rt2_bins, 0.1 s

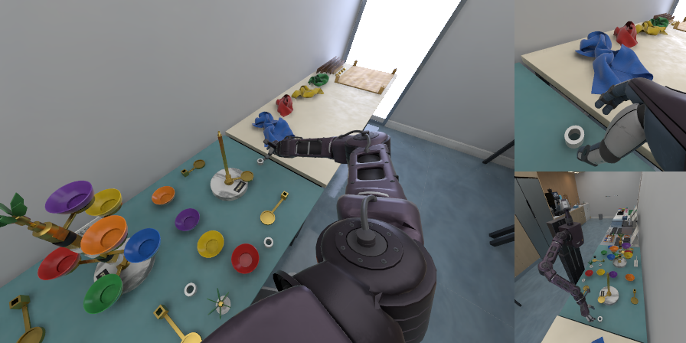R 559 -445 89, 43 30 -85, 56 -83 -1, 54, tips 12 6 105, 21 73 105, 5 73 105, -9 34 56, -18 33 50. Base. Head -37 49. Camera 113 -50 651, 52 -39 -76, -60 -80 0

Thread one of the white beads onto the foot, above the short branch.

0 128 127 128 128 128 128 82 128 128 128 128 128 128 128 128 128 128 128 128 128 128 128 128 128 128 128 128
